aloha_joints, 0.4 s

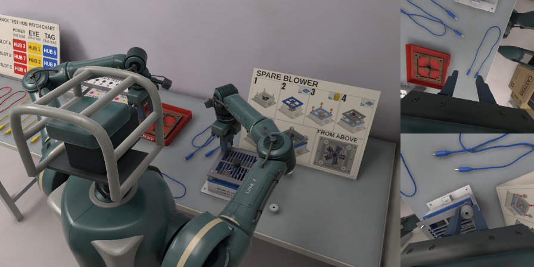R joints 98 -1 -99 63 -78 85 -29, 509 55 105, 0 1 -100, 100 3 0, 26. L joints 128 63 -107 115 -68 98 -27, 378 279 223, 1 0 -100, -98 -22 -1, 42. Torso joints 366. Base. Camera -224 -486 968, 56 50 -66, 62 -78 -7
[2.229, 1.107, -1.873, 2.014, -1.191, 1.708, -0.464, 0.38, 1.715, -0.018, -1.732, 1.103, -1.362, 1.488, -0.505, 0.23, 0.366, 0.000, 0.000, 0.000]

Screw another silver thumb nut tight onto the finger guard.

[2.228, 1.107, -1.874, 2.012, -1.192, 1.708, -0.466, 0.38, 1.734, -0.018, -1.764, 1.104, -1.324, 1.459, 0.329, 0.13, 0.366, 0.000, 0.000, 0.000]
